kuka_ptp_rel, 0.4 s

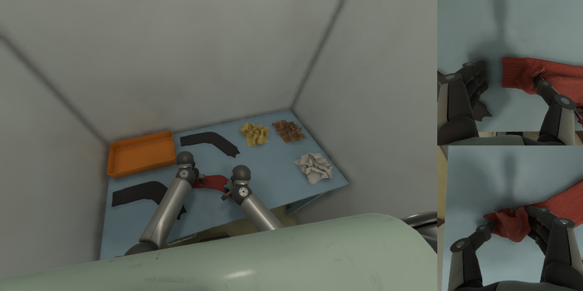R joints -9 5 -26 101 37 -90 -47, 381 -138 820, 2 1 -100, 80 60 2, 55, tips 0 -35 144, 23 36 146, 0 38 147, -23 38 146. L joints 8 -3 -26 82 26 -91 91, 475 76 820, -1 1 -100, 1 -100 -1, 82, tips 0 51 145, 23 -49 147, 0 -49 146, -23 -49 147. Torso joints 908. Base. Head -9 54. Camera 125 -11 1624, 58 -9 -81, -15 -99 0

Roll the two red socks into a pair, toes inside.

R: GRIP(55.0)
R: SET_thumb({thumb_x 0.0, thumb_y -1.2, thumb_z 0.9})
L: PTP_REL {A1 0.28, A2 0.72, A3 -0.99, A4 1.94, A5 0.55, A6 -2.05, A7 0.35}
L: GRIP(73.6)
L: SET_thumb({thumb_x 0.0, thumb_y -3.0, thumb_z 0.5})
L: SET_index({index_x 0.0, index_y 5.7, index_z 0.0})
L: SET_middle({middle_x 0.0, middle_y 5.4, middle_z 0.0})
L: SET_ring({ring_x 0.0, ring_y 5.7, ring_z 0.0})
